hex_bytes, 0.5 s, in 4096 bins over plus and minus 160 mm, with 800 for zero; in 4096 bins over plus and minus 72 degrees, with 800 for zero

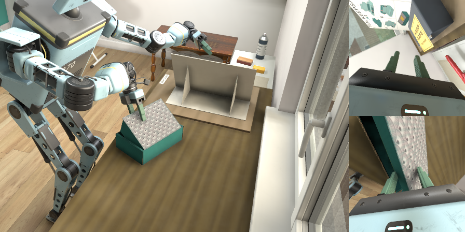R -94 867 1251, 32 90 -30, 66 -44 -61, 53. L 259 828 1913, 62 34 -71, 24 78 58, 40. Base. Camera 1002, 4 56 83, 100 -7 0

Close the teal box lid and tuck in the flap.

8008008008008008008587DB934751879754698A2E800800800
